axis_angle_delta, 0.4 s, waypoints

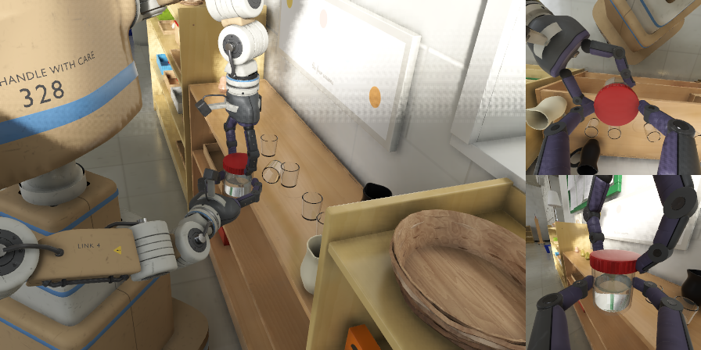R 350 157 139, -12 99 -5, 99 12 0, 51, tips 0 -34 145, 0 33 147. L 355 159 183, 0 0 -100, -80 60 0, 58, tips 0 43 146, 0 -32 146. Camera 734 -549 655, -36 77 -53, 89 45 4

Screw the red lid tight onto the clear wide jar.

right position: 0.0 0.0 0.1; rotation: 0.98 -0.15 -0.08 0.1; gripper: 3.5; thumb: 0.0 2.4 -0.7; index: 0.0 -3.8 -1.3
left position: 0.1 0.1 -0.7; rotation: 0.00 0.01 1.00 16.5; gripper: 4.3; thumb: 0.0 -2.8 -0.6; index: 0.0 3.9 -1.5
